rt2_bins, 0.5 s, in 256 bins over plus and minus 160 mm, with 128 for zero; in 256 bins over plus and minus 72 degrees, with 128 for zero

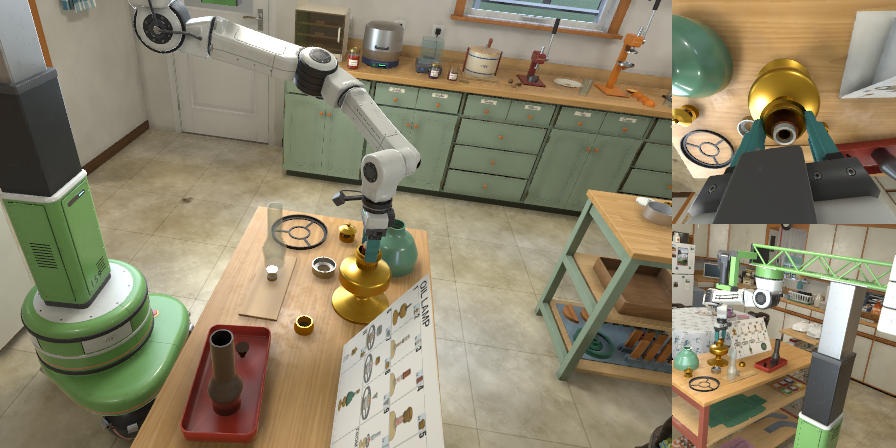R 875 -230 187, 1 1 -100, 10 -99 0, 58. Base. Camera 783 -1097 840, 0 83 -56, 99 6 9

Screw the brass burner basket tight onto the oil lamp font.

0 128 128 128 128 128 23 126 128 128 128
